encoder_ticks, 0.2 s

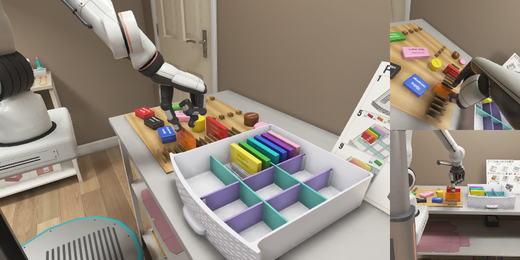R joints 43 4 130 51 34 -101, 479 -240 102, 2 1 -100, 100 0 2, 9, tips 21 45 176, 22 88 178, 9 62 106, -14 57 94, -30 56 85. Torso joints 482. Base. Camera 214 -832 406, 40 80 -45, 88 -47 -5
2539,2098,3531,2630,2437,894,9,21,45,176,22,88,178,9,62,106,-14,57,94,-30,56,85,482,0,0,2048

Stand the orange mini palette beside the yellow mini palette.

2534,2106,3535,2651,2427,879,3,22,50,175,23,82,177,9,62,104,-14,57,92,-30,56,84,482,0,0,2048
